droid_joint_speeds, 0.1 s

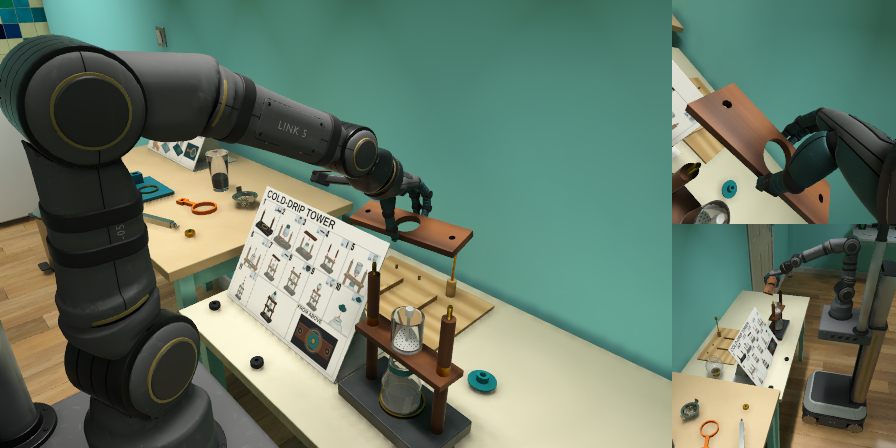R joints -21 -9 -21 124 -3 13 -4, 499 12 373, 25 -3 -97, 97 9 24, 52, tips 13 7 105, 17 71 105, 3 72 105. Torso joints 569. Base. Camera -42 -431 708, 59 68 -44, 75 -66 -1

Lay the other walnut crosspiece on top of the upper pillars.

[0.04, 0.17, -0.20, -0.05, 0.23, 0.46, -0.07, 0.54, 0.000, 0.000, 0.000, 0.000, 0.000, 0.000, 0.000, 0.000, 0.000, 0.000, 0.000, 0.000, 0.00]
